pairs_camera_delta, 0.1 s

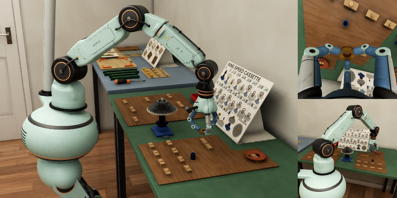R 222 129 1475, 1 94 34, -10 -33 94, 33, tips 0 -26 133, 21 12 133, -21 12 132. Base. Camera 718, -1 -94 -33

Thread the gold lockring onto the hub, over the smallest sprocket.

position x=-22 y=-26 z=+24 rotation rx=+0.0 ry=-8.8 rz=-2.3 grip=-15 thumb thumb_x=+0 thumb_y=+6 thumb_z=-3 index index_x=-9 index_y=-5 index_z=-5 middle middle_x=+8 middle_y=-5 middle_z=-4 | base forward=+0 left=+0 turn_left=+0.0
